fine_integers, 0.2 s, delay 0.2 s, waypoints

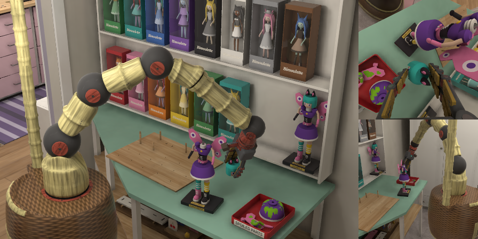R 669 -117 977, 6 50 -86, 11 86 51, 59. Base. Camera -323 -1653 2064, 40 81 -44, 90 -44 -1
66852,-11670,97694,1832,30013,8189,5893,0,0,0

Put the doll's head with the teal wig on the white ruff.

62534,-14177,105055,5551,29112,7454,5536,-7,13,-1
